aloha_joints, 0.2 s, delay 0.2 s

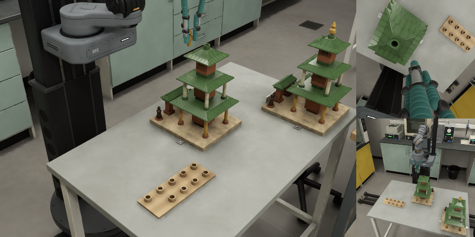R joints -39 37 2 105 -26 87 -99, 460 107 361, 0 -1 -100, 97 -24 0, 21. Torso joints 828. Camera 1225 -765 856, -56 60 -57, 73 68 0
[-0.689, 0.654, 0.040, 1.830, -0.450, 1.515, -1.729, 0.16, 0.828]

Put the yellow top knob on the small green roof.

[-0.800, 0.622, 0.161, 1.697, -0.445, 1.526, -1.592, 0.13, 0.828]
